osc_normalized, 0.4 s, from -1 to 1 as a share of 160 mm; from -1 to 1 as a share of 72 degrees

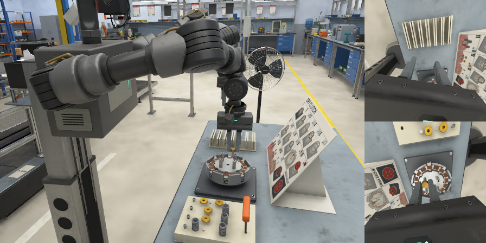R 530 -49 169, 0 -1 -100, -100 1 0, 17. L 520 278 222, 0 0 -100, 90 -43 0, 46. Base. Camera 493 -869 575, -15 92 -36, 99 15 -2

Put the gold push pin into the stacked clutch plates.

[-0.055, 0.213, -0.183, -0.002, 0.001, -0.051, 0.99, 0.000, 0.000, 0.000, 0.000, 0.000, 0.000, 0.17, 0.000, 0.000, 0.000]
